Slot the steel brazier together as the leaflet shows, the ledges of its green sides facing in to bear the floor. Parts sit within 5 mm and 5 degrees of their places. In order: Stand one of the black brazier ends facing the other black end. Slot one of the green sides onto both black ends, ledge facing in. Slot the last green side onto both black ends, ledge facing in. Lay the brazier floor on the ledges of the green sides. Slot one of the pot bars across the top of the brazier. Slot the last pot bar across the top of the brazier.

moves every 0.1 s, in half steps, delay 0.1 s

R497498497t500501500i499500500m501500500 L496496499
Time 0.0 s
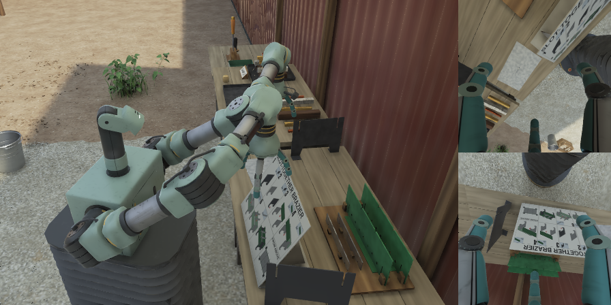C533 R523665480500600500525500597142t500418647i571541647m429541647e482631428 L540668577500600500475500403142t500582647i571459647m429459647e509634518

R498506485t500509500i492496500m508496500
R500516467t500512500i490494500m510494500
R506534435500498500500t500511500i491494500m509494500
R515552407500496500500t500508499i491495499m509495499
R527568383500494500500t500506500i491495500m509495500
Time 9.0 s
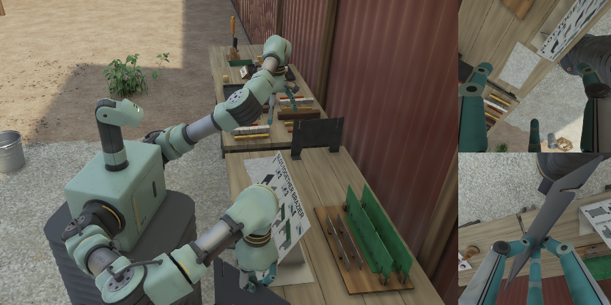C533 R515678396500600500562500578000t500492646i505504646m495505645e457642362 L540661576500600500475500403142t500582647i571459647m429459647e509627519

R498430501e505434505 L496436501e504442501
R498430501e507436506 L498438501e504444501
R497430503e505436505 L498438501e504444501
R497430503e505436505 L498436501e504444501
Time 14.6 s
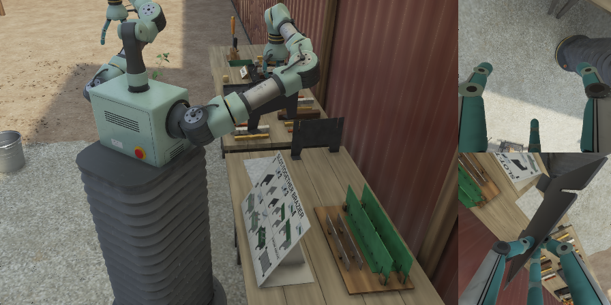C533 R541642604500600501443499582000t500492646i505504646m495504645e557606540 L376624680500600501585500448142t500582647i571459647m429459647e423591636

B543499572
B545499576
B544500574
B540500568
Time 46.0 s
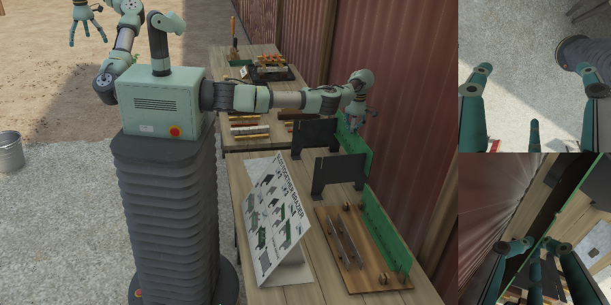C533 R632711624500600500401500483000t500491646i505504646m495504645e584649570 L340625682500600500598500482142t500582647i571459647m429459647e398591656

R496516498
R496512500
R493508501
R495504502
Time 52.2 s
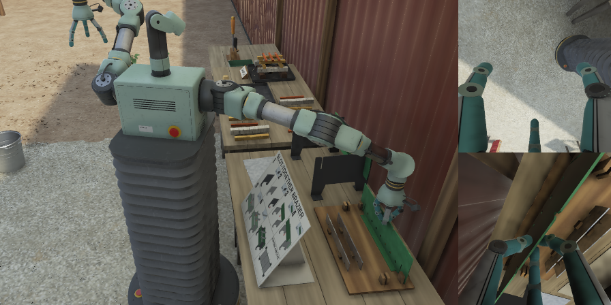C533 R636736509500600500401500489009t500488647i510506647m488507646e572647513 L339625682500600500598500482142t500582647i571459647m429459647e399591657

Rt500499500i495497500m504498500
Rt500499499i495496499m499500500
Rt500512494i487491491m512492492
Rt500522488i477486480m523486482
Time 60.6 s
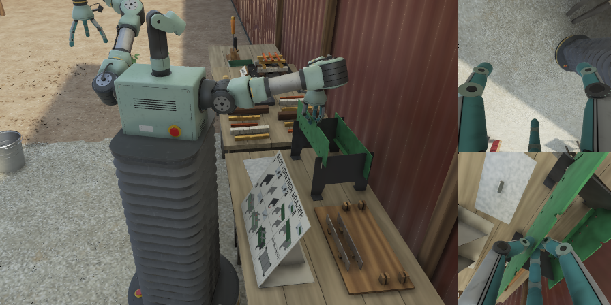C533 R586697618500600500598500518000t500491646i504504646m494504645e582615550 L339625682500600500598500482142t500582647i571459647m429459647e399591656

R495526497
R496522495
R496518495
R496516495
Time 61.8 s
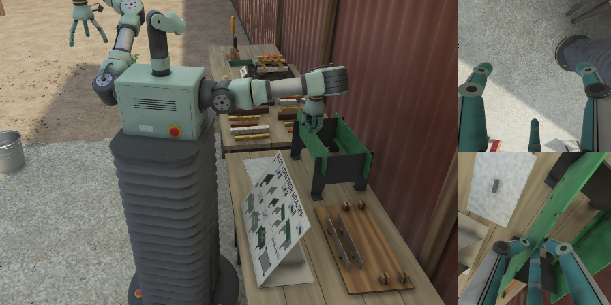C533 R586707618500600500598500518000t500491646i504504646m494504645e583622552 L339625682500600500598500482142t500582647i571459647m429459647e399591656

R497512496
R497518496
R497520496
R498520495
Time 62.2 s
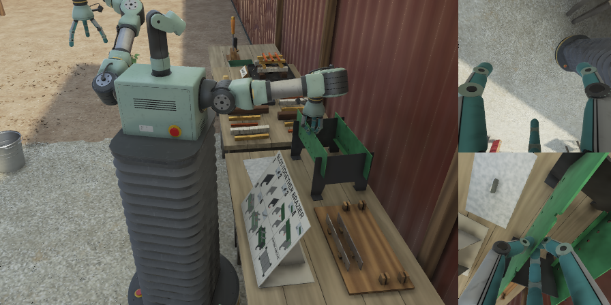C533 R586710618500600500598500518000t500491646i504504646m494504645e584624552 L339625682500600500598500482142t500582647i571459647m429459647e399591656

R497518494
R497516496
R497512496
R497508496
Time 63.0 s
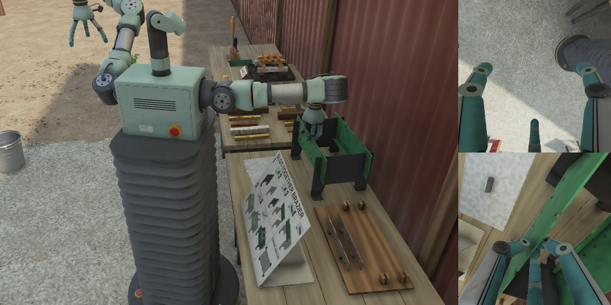C533 R586717618500600500598500518000t500491646i504504646m494504645e585630552 L340625682500600500598500482142t500582647i571459647m429459647e399591656

hold
hold
hold
R497494494
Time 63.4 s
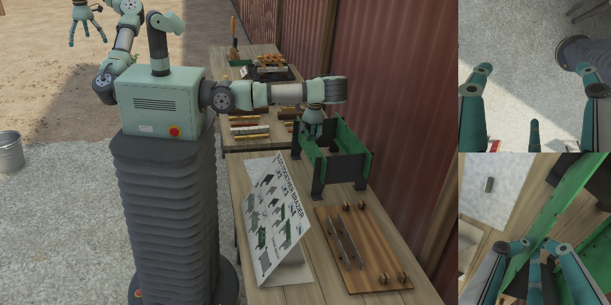C533 R586717618500600500598500518000t500492646i504504646m494504645e585630552 L339625682500600500598500482142t500582647i571459647m429459647e399591656

R497494492
R498494490
R498494487
R498494487
R498494486
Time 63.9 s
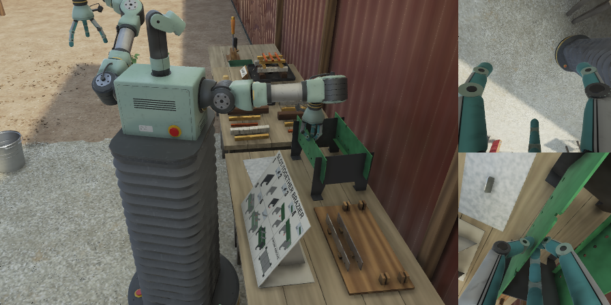C533 R586717617500600500598500518000t500492646i504504646m494504645e585630552 L339625682500600500598500482142t500582647i571459647m429459647e399591656

hold
hold
R497494492
R498494495
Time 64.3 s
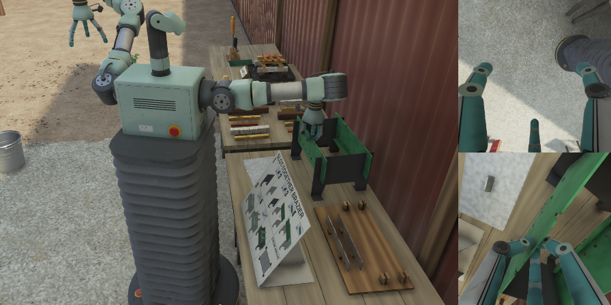C533 R586717617500600500598500518000t500492646i504504646m494504645e584628552 L339625682500600500598500482142t500582647i571459647m429459647e399591656

R497494496
hold
hold
hold
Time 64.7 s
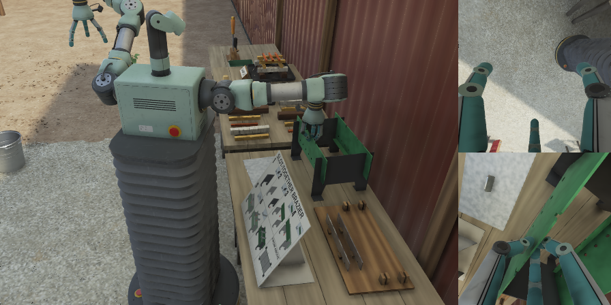C533 R586717617500600500598500518000t500491646i504504646m494504645e584629552 L339625682500600500598500482142t500582647i571459647m429459647e399591656

hold
R498500495t500514492i484490488m515491489
R500502496t500500501i499500500m501500500
Rt500499500i501501500m499501500
R500502496t500497500i502501500m498501500
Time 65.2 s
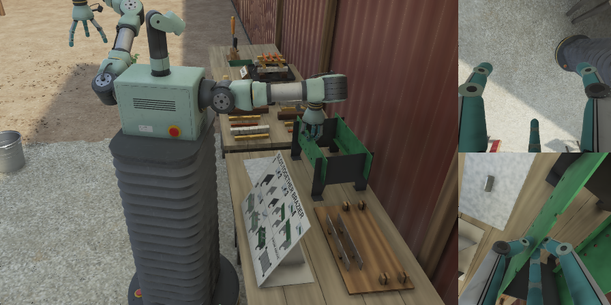C533 R586717617500600500598500518002t500490647i505505646m493505645e584629552 L339625682500600500598500482142t500582647i571459647m429459647e399591656

Rt500497499i503501499m497501499
R500496496t500492499i508504499m493503500
R498472495t500489500i511505500m492504501
R494448490t500493500m492504501
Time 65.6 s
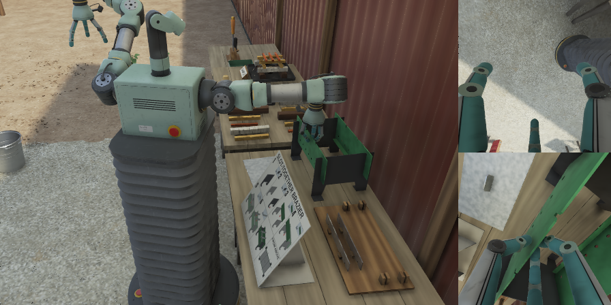C533 R587718617500600500598500518012t500484646i510508645m488507645e585630552 L340625682500600500598500482142t500582647i571459647m429459647e399591656

R480424469i506502501m495502501
R462420439
R439448409
R418492389500500500500
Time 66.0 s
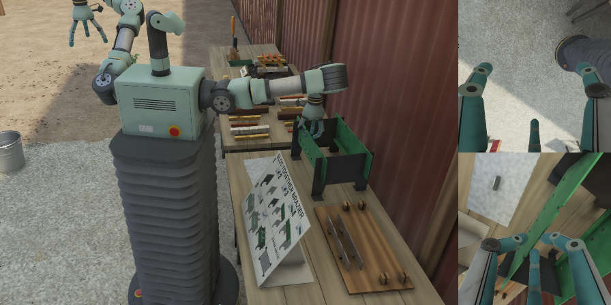C533 R584708613500600500598500519025t500479646i518511646m483510646e583620550 L339625682500600500598500482142t500582647i571459647m429459647e399591656

R403544393i501500500
R393582412
R386606449
R383616486499498502500
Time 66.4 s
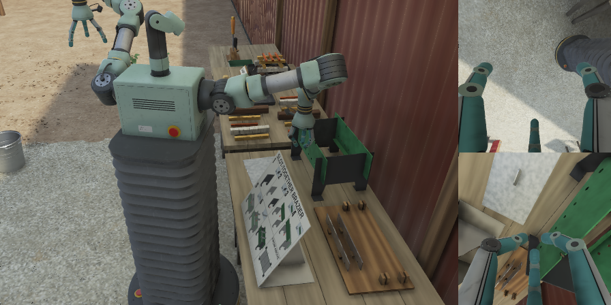C533 R571714598501600500598499519026t500479646i518511646m482510646e579610544 L339625682500600500598500482142t500582647i571459647m429459647e399591656

R384618523
R389612552502498501500
R399604576
R410596586e484750548
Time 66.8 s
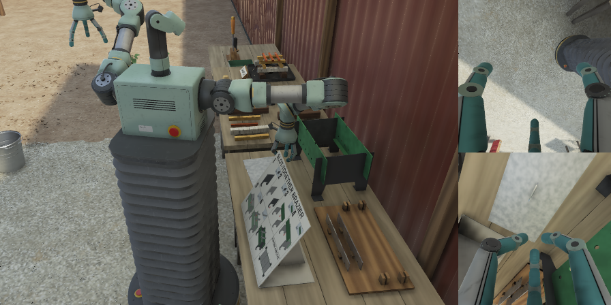C533 R554732601500600499598500520026t500479646i518511646m482510646e584632548 L339625682500600500598500482142t500582647i571459647m429459647e399591656

R428584577
R445570562
R464548538
R481526519
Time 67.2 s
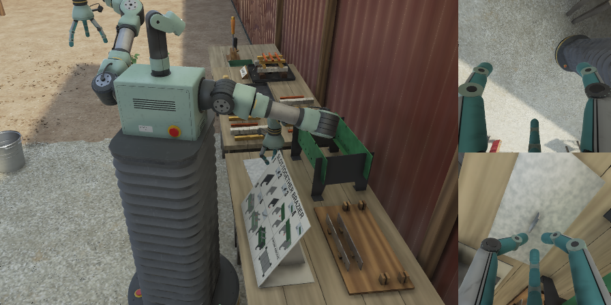C533 R544745612500600500598500520026t500479646i518511646m482510646e582664555 L339625682500600500598500482142t500582647i571459647m429459647e399591656

hold
hold
hold
hold
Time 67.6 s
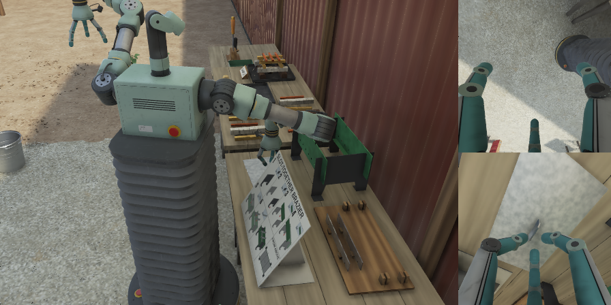C533 R543747614500600500598500520026t500479646i518511646m482510646e580670557 L339625682500600500598500482142t500582647i571459647m429459647e399591656

hold
hold
R500498500
R502500501
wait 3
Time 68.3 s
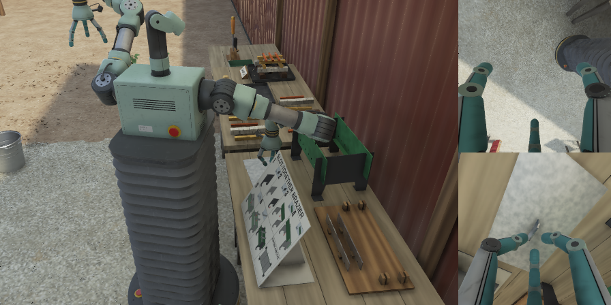C533 R543747614500600500598500520026t500479646i518511646m482510646e580670557 L339625682500600500598500482142t500582647i571459647m429459647e399591656

hold
R498508499
R499520497t500499500
R499534497t500503499i496497498m504498498
R499542497t500502500i498499500m502499500
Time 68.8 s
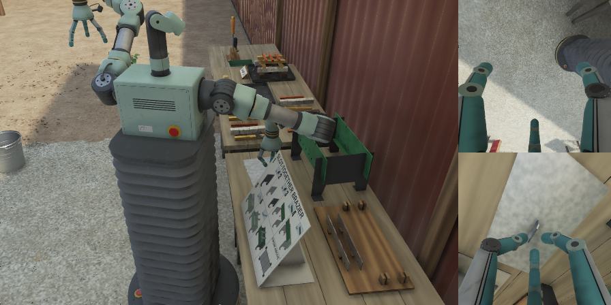C533 R543749614500600500598500520026t500478646i518511646m482510646e580671557 L339625682500600500598500482142t500582647i571459647m429459647e399591656

R496544498t500504501i497498501m503498501
R496542498t500503501i498499501
R495534497t500504500i496498500m503498500
R495524497t500505500i495497500m505497500
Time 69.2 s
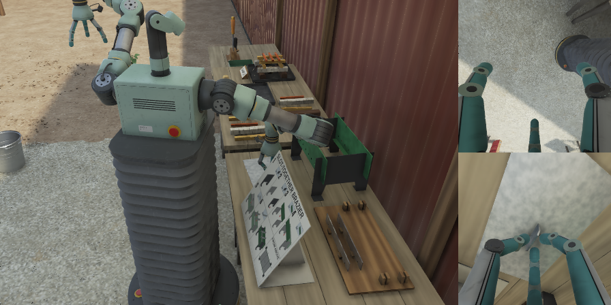C533 R543756614500600500598500520019t500483647i515509647m485508647e579674557 L339625682500600500598500482142t500582647i571459647m429459647e399591656

R495514497t500505500
Rt500505500i496498500m504498500
Rt500505500i495497500m505497500
Rt500505500i499500500m505497500
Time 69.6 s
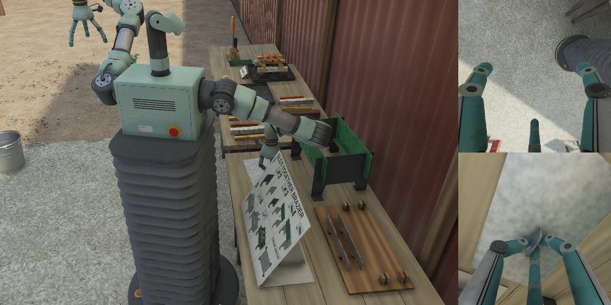C533 R543759614500600500598500520008t500489647i511506647m490506647e578677557 L339625682500600500598500482142t500582647i571459647m429459647e399591656

Rt500500499m505496500
Rt500505497i493495496m507495496
Rt500515491i480487487m518488486
Rt500524485i471482476m528482475
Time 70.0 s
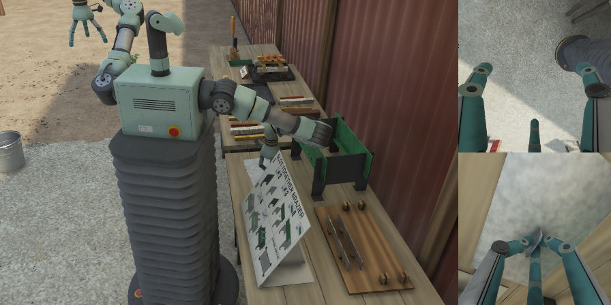C533 R543759614500600500598500520003t500490646i508506646m494505647e578677557 L339625682500600500598500482142t500582647i571459647m429459647e399591656

Rt500527482i471481473m529481472
Ri471482473m529481472
Rt500525483
hold
R498494499
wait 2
R498472499
R498446499
R498406499
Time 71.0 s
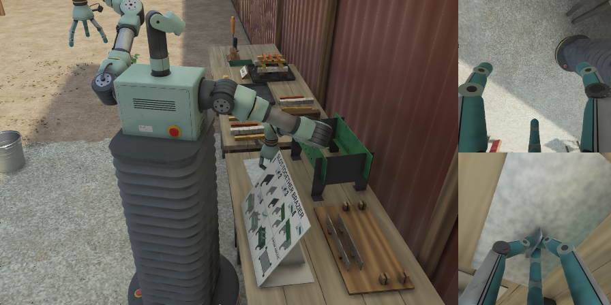C533 R542759614500600500598500520000t500492646i505505645m495505646e578677557 L339625682500600500598500482142t500582647i571459647m429459647e399591656

R497370501
R496336498
R495324497
R497318496
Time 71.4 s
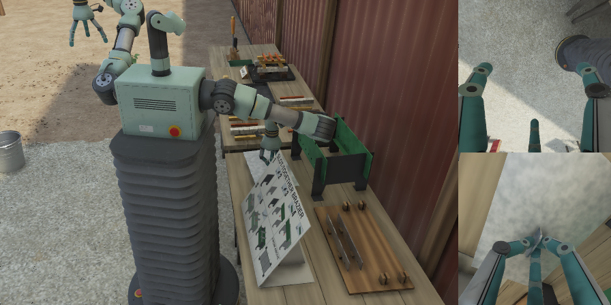C533 R543745614500600500598500520000t500492646i505505645m495505646e581668557 L340625682500600500598500482142t500582647i571459647m429459647e399591656

R497320496
R503320499
R510324503
R534340518
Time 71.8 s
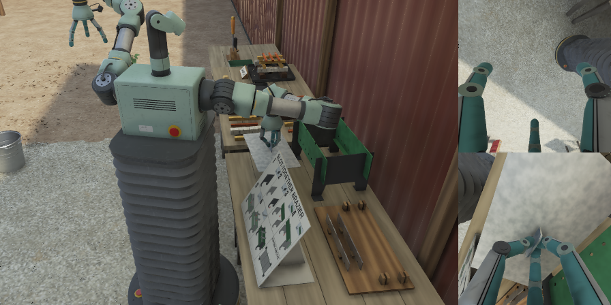C533 R542719614500600500598500520000t500492646i505505645m495504646e584655558 L339625682500600500598500482142t500582647i571459647m429459647e399591656

R563362535
R597394551
R622424560500502500500
R640452555
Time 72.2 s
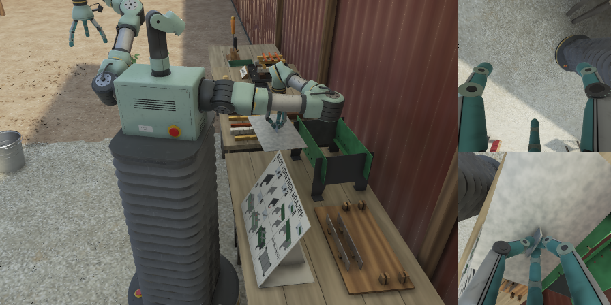C533 R550699618500600500598500520000t500492646i505504645m495504646e585648558 L339625682500600500598500482142t500582647i571459647m429459647e399591656

R650472545500504500500
R657484528
R662490510501504498500
R662490492
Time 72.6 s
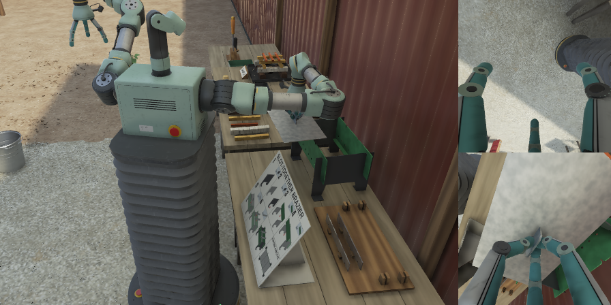C533 R571694627499600500598501518000t500492646i505505645m495504646e585646558 L340625682500600500598500482142t500582647i571459647m429459647e399591656

R661492478
R652500464501502498500
R637512459
R604528462
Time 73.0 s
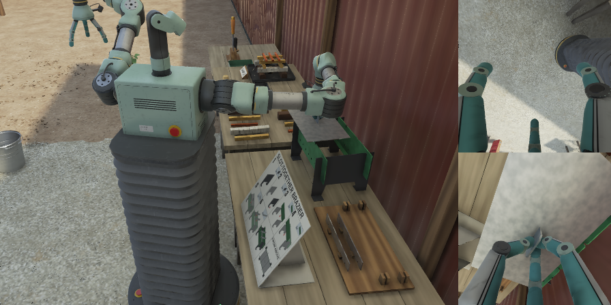C533 R595695626499600500598501517000t500492646i505505645m495504646e585643556 L340625682500600500598500482142t500582647i571459647m429459647e399591656

R567540472
R530534482
hold
hold
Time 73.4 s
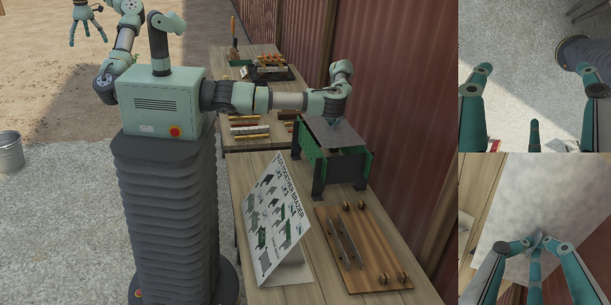C533 R609701621499600500599501517000t500492646i505505645m495504646e585643554 L340625682500600500598500482142t500582647i571459647m429459647e398591656

hold
hold
hold
hold
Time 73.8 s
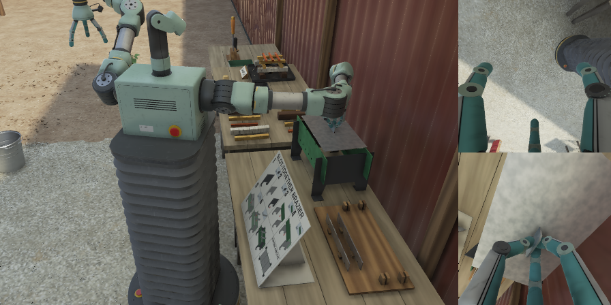C533 R610703621500600500599500517000t500492646i505505645m495504646e585643554 L339625682500600500598500482142t500582647i571459647m429459647e398591656

hold
hold
R494488495
hold
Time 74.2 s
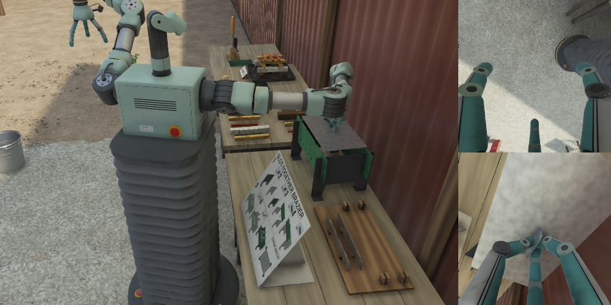C533 R610703621500600500599500517000t500492646i505505645m495504646e585643554 L340625682500600500598500482142t500582647i571459647m429459647e398591656

hold
hold
hold
hold
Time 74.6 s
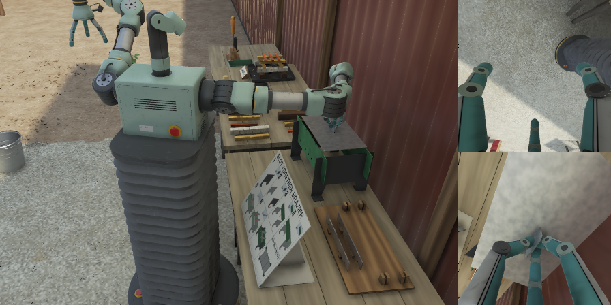C533 R610703621500600500599500517000t500492646i505505645m495504646e585643554 L340625682500600500598500482142t500582647i571459647m429459647e398591656

R496490495
hold
R496492495
R496492495
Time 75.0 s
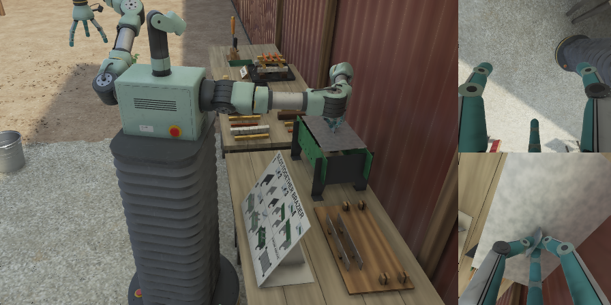C533 R610703621500600500599500517000t500492646i505505645m495504646e585643554 L340625682500600500598500482142t500582647i571459647m429459647e398591656

R496494495
R497496496
R497500496
R497504496
